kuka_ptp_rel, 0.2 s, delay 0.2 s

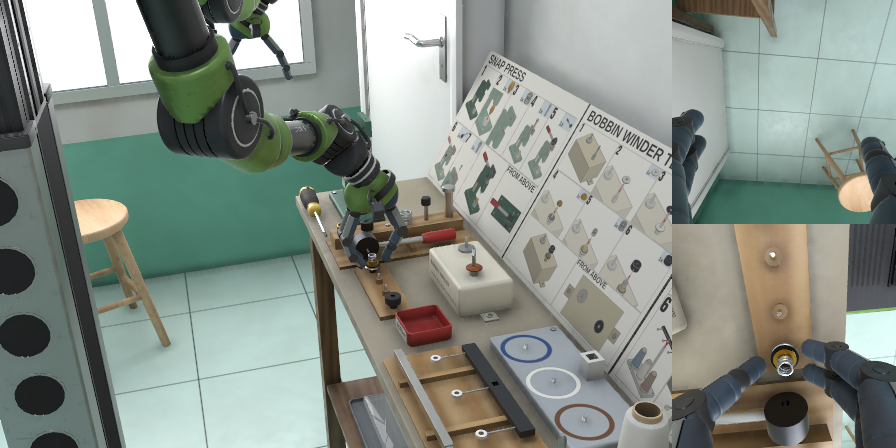R joints -55 13 61 -38 -56 -108, 401 144 41, -2 0 -100, -100 0 2, 29, tips 0 -24 146, 12 23 147, -12 23 147. L joints 62 32 63 -38 -112 -71, 284 730 223, 0 0 -100, -100 0 0, 126, tips 0 75 145, 12 -74 147, -12 -74 147. Torso joints 771. Base. Camera 123 -1092 689, 16 89 -42, 98 -20 -6

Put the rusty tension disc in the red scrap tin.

R: PTP_REL {A1 0.56, A2 -1.23, A3 5.78, A4 1.61, A5 -3.37, A6 -3.54}
